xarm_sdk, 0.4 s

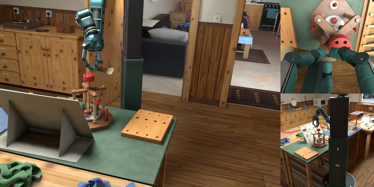R 119 361 1088, 0 0 -100, 56 -83 1, 11, tips 0 -12 152, 11 7 152, -14 8 152. Base. Camera 137 1682 1502, -17 -91 -38, -98 17 5
arm.set_servo_cartesian([119.3, 360.9, 1087.9, 179.7, -0.1, 34.2])
arm.set_gripper_position(64)
arm.move_thumb(0.0, -12.4, 151.9)
arm.move_index(11.5, 6.6, 151.6)
arm.move_middle(-13.8, 8.0, 152.4)
base.move(0.0, 0.0, 0.0)

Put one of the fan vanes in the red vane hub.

arm.set_servo_cartesian([119.3, 357.5, 1075.1, 179.4, 0.3, 33.1])
arm.set_gripper_position(0)
arm.move_thumb(0.0, -11.4, 150.9)
arm.move_index(9.5, 7.6, 151.1)
arm.move_middle(-7.8, 4.0, 149.4)
